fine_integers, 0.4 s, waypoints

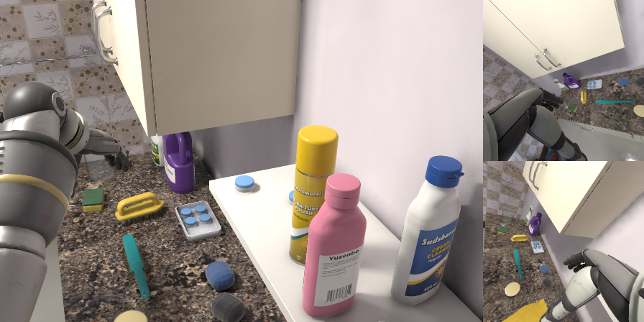R 397 -372 1441, 7 13 -99, 99 -12 5, 81, tips 13 -10 103, 18 89 104, 3 90 105, -11 90 102, -24 88 86. L 431 -20 1550, 0 0 -100, -100 0 0, 81, tips 13 10 103, 18 -89 104, 3 -89 105, -11 -90 102, -24 -88 86. Camera -138 -871 1877, 79 35 -50, 41 -91 1
39720,-37223,144141,-23042,-20398,-2141,8060,1253,-1038,10328,1775,8900,10427,331,8963,10528,-1055,8991,10218,-2368,8784,8576,43099,-1983,154989,22221,-22204,4,8060,1260,1029,10332,1775,-8898,10427,335,-8947,10526,-1056,-9014,10208,-2359,-8787,8575

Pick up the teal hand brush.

41991,-35344,135446,-23442,-19305,-3251,7697,1253,-138,10528,1774,8500,10527,331,8663,10528,-1055,8891,10218,-2367,8685,8576,43115,-1983,154978,22225,-22206,3,8060,1260,1029,10332,1775,-8898,10428,335,-8947,10526,-1056,-9014,10208,-2359,-8787,8575
